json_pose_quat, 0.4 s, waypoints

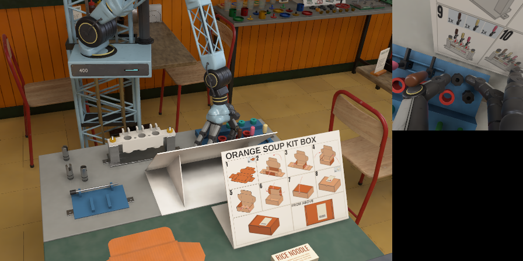R 476 523 830, 22 13 -97, 49 -87 0, 32, tips 0 -27 175, 30 119 162, 0 28 178, -30 125 157. Base. Camera 1815 249 1786, -83 10 -55, 9 100 3
{"arm": {"position": [0.476, 0.523, 0.830], "rotation": [0.035, -0.959, -0.254, -0.125], "gripper": 0.032, "thumb": [0.000, -0.027, 0.175], "index": [0.030, 0.119, 0.162], "middle": [0.000, 0.028, 0.178], "ring": [-0.030, 0.125, 0.157]}, "base": [0.000, 0.000, 0.000]}

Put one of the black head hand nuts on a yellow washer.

{"arm": {"position": [0.475, 0.524, 0.826], "rotation": [0.035, -0.960, -0.248, -0.124], "gripper": 0.013, "thumb": [0.000, -0.023, 0.176], "index": [0.030, 0.124, 0.157], "middle": [0.000, 0.022, 0.178]}}
